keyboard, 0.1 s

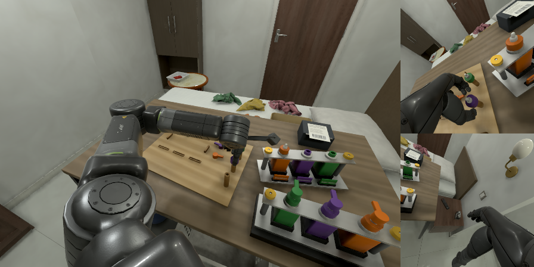R 483 206 -149, 0 100 0, 81 0 59, 96, tips 15 -12 123, 21 106 124, 4 106 125, -13 107 122, -28 104 102. L 115 456 430, 1 100 -1, -20 0 -98, 41, tips 15 -19 124, 24 -75 125, 7 -75 126, -10 -40 66, -21 -39 59. Base. Head 54 37. Camera 1397, -2 62 78, 100 3 0

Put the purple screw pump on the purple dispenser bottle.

L> f2 x6 thumb 0 -2 -1 index 0 1 0
